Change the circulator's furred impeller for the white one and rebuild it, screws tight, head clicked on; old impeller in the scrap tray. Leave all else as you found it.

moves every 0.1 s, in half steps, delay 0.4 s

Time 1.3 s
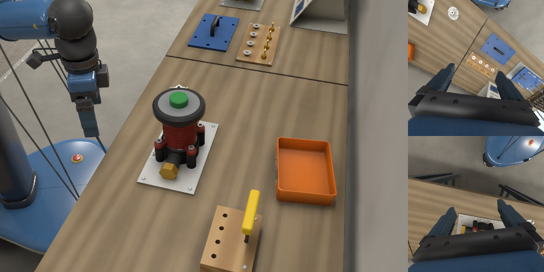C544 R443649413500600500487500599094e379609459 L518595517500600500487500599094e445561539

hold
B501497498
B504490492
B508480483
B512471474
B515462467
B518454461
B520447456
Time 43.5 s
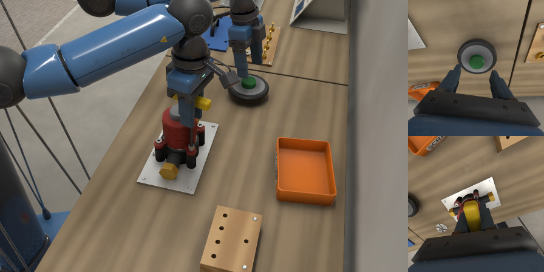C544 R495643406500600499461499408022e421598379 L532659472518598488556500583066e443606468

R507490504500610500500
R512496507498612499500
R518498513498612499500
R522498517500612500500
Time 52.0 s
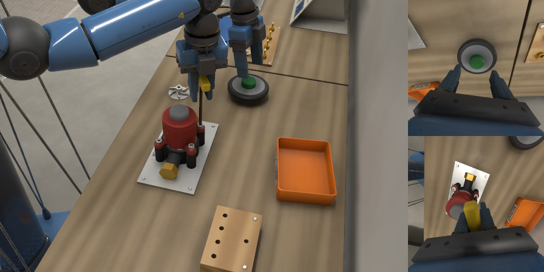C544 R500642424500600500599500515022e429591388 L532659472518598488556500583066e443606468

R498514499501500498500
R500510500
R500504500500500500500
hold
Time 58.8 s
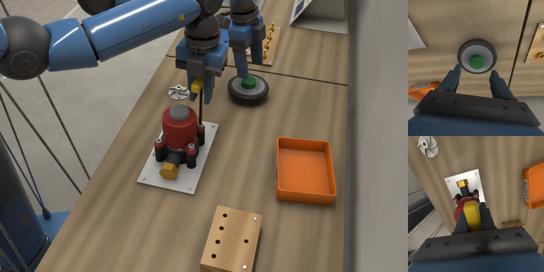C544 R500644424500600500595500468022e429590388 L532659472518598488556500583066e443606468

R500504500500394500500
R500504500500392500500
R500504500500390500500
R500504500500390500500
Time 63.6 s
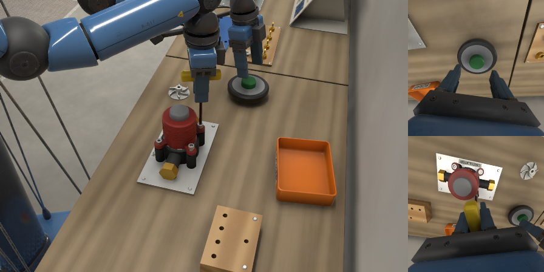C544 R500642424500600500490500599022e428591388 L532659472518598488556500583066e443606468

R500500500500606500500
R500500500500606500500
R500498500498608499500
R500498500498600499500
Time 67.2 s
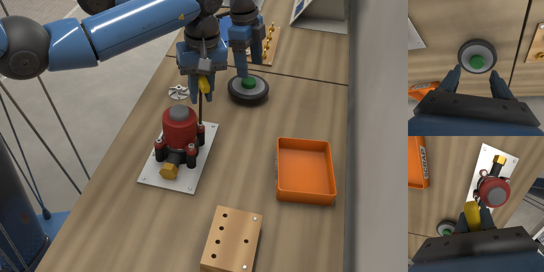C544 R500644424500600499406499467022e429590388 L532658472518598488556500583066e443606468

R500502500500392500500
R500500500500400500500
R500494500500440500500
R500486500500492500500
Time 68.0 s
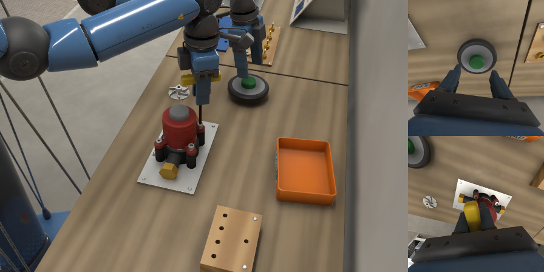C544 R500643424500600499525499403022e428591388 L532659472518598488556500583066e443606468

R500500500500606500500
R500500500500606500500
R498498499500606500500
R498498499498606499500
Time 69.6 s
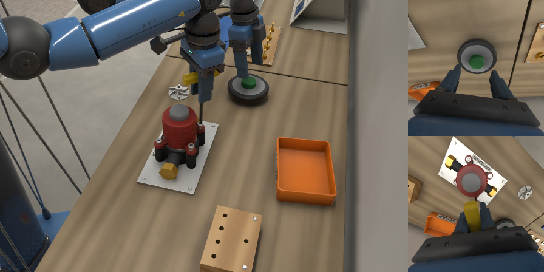C544 R500642424500600500460500592022e429591388 L532659472518598488556500583066e443606468

R500500500500606500500
R500500500500608500500
R500498500498608499500
R500498500498606499500
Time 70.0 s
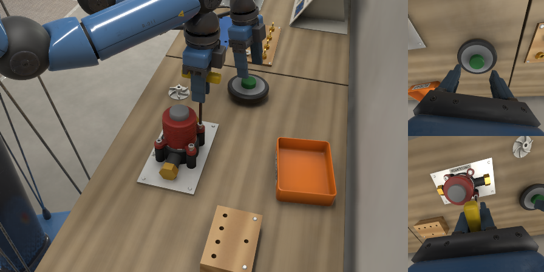C544 R500642424500600500540500592022e429591388 L532659472518598488556500583066e443606468

R500498500501606498500
R498500499501600498500
R498500499500562500500
R500502500
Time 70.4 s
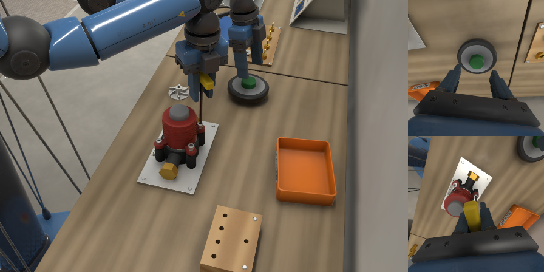C544 R500642424500600500590500543022e429590389 L532659472518598488556500583066e443606468

R500508500
R500514500500500500500
R500510500
R500504500
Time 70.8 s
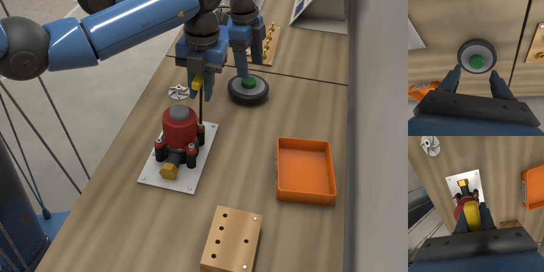C544 R500642424500600500595500469022e428591388 L532659472518598488556500583066e443606468

hold
hold
R500504500500456500500
R500504500500410500500
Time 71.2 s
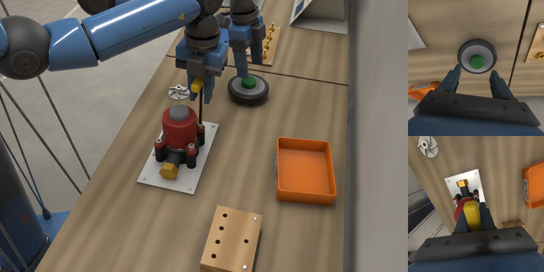C544 R500643424500600500594500467022e429590388 L532658472518598488556500583066e443606468

R500504500500394500500
R500504500500394500500
R500504500500392500500
R500504500500392500500
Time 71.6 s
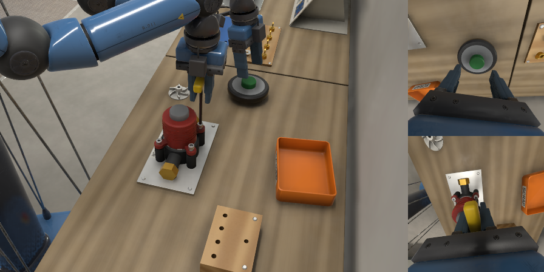C544 R500643424500600500599500489022e429590388 L532659472518598488556500583066e443606468

R500504500500392500500
R501504498500394500500
R501504498500394500500
R501504498500392500500
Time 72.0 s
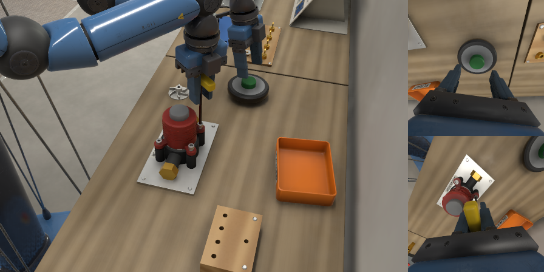C544 R500643424500600499583500556022e429590389 L532658472518598488556500583066e443606468

R500504500500392500500
R500504500500392500500
R500504500500392500500
R502504501500392500500
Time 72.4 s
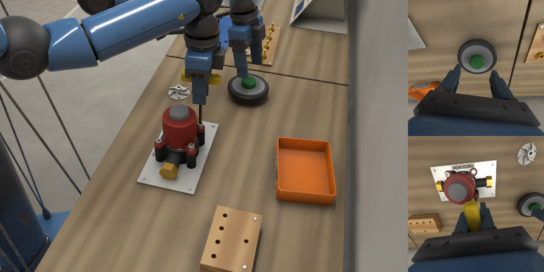C544 R500643424500600500507500600022e429590388 L532658472518598488556500583066e443606468

R502504501501392498500
R500504500503392499500
R502504501502394501500
R502504501500394500500
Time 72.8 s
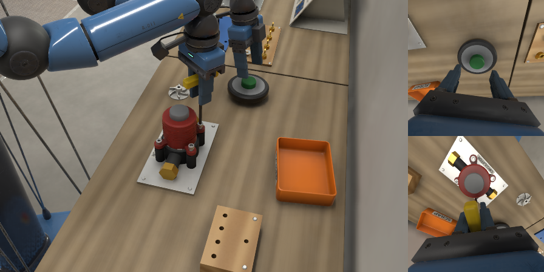C544 R500643424500600499441500580022e429591389 L532659472518598488556500583066e443606468

R500504500501392498500
R500504500501392498500
R502504501500392500500
R502502501500394500500
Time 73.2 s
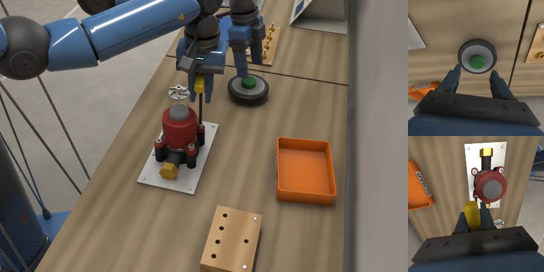C544 R500643424499600499400499503022e429590388 L532658472518598488556500583066e443606468

R500502500502394501500
R500500500502400501500
R500494500500442500500
R500486500500492500500
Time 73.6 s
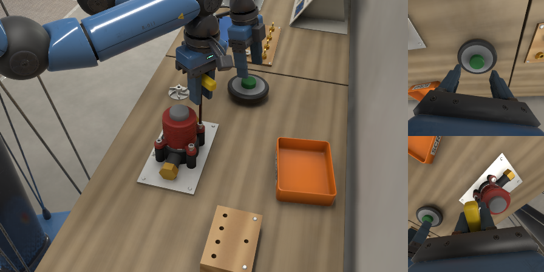C544 R500643424500600499429499430022e429590388 L532658472518598488556500583066e443606468

R499482502500550500500
R498482503500594500500
R496488507500610500500
R493496512500612500500
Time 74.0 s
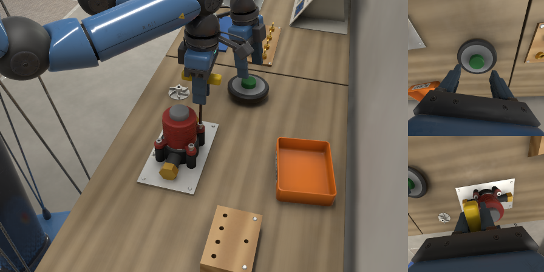C544 R500643424500600499476499403022e429591388 L532659472518598488556500583066e443606468

R487500518498612499500
R483500522498612499500
R475498523500612500500
R469498521500614500500
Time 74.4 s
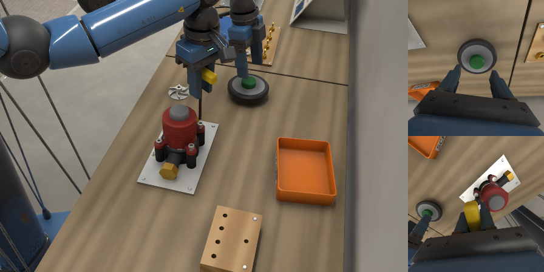C544 R499640425500600500420500440022e429590389 L532659472518598488556500583066e443606468

R463500516500614500500
R461500508500614500500
R462500501500614500500
R465500496500614500500
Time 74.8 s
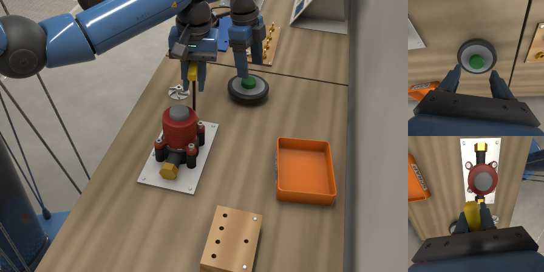C544 R495640429500600500402500521022e427591390 L532659472518598488556500583066e443606468

R470500492500612500500
R475498490500612500500
R484498491500614500500
R490500494500614500500
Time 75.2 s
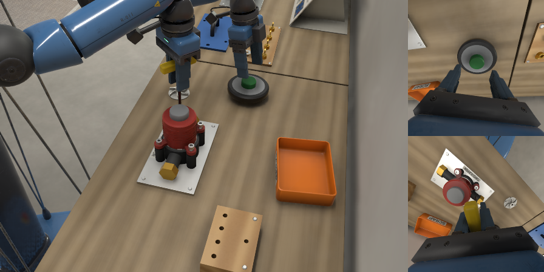C544 R487640431500600499453501588022e421595390 L532659472518598488556500583066e443606468

R495504497500612500500
R498508499500612500500
R500508500500614500500
R500508500500614500500
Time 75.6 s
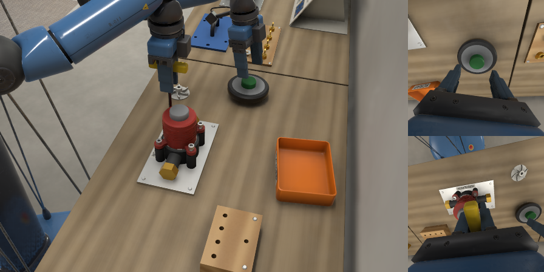C544 R482640429500600500536500593022e417598387 L532659472518598488556500583066e443606468

R500508500501614498500
R500508500499604497500
R500506500498566499500
R500504500
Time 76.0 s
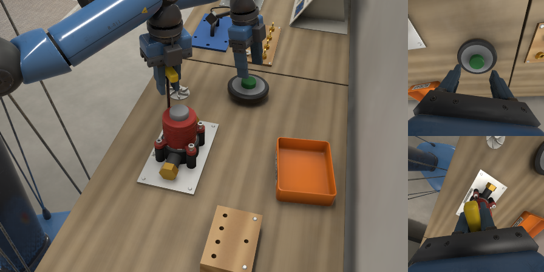C544 R482641429500600500594501534022e416598387 L532659472518598488556500583066e443606468

R500508500
R500512500
R501510498
hold
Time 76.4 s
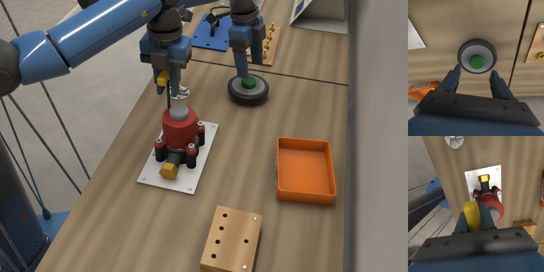C544 R482643429500600499596500473022e415598387 L532659472518598488556500583066e443606468

hold
R500504500500500500500
R500504500500494500500
R500504500500454500500
